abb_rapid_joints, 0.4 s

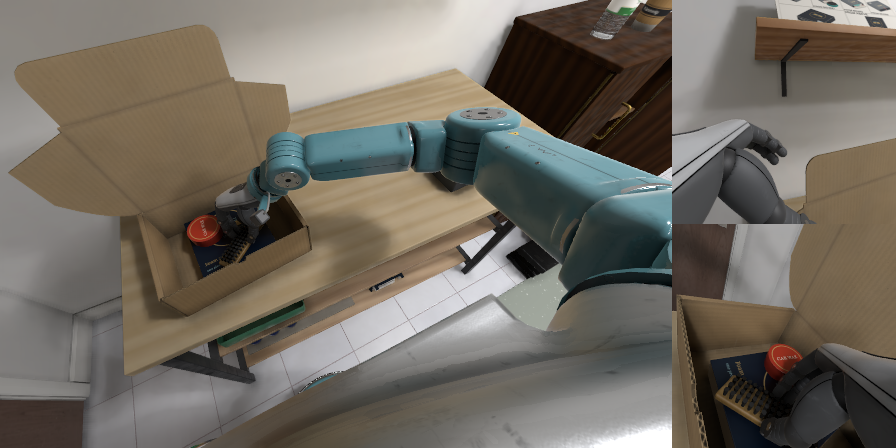R joints 75 26 -87 95 60 -46 37, 487 25 60, -17 20 -97, 75 67 1, 26, tips 15 24 125, 21 64 126, 4 65 125. L joints 74 69 -45 118 73 -47 66, 545 221 379, 30 -67 -68, -95 -11 -30, 81, tips 15 1 125, 21 -95 125, 4 -95 125. Torso joints 290. Base. Camera 138 -30 533, 50 -24 -83, -42 -91 0
T_ROB_R: MoveAbsJ [74.6,25.5,-86.7,95.1,59.9,-45.8,36.8], vmax, fine, tool0;
T_ROB_R: g_MoveTo 25.7;
T_ROB_R: Set_thumb [15.4,23.8,124.6];
T_ROB_R: Set_index [21.4,64.0,125.6];
T_ROB_R: Set_middle [4.0,65.1,124.8];
T_ROB_L: MoveAbsJ [74.1,69.2,-45.2,117.8,72.8,-47.0,65.7], vmax, fine, tool0;
T_ROB_L: g_MoveTo 81.1;
T_ROB_L: Set_thumb [14.7,1.2,124.5];
T_ROB_L: Set_index [21.4,-94.9,125.4];
T_ROB_L: Set_middle [4.0,-94.8,125.3];
Set_torso [290.3];
Set_base [0.0,0.0,0.0];

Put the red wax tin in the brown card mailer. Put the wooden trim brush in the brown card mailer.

T_ROB_R: MoveAbsJ [74.5,25.6,-86.7,94.8,60.5,-45.8,36.5], vmax, fine, tool0;
T_ROB_R: g_MoveTo 11.7;
T_ROB_R: Set_thumb [15.5,25.4,124.4];
T_ROB_R: Set_index [21.3,63.3,125.4];
T_ROB_R: Set_middle [4.4,65.1,124.8];
T_ROB_L: MoveAbsJ [77.9,61.5,-46.3,114.9,68.4,-52.1,68.6], vmax, fine, tool0;
T_ROB_L: g_MoveTo 64.7;
T_ROB_L: Set_thumb [14.7,-8.4,124.5];
T_ROB_L: Set_index [21.4,-84.1,125.4];
T_ROB_L: Set_middle [4.0,-84.6,125.3];
Set_base [0.0,-0.1,0.0];
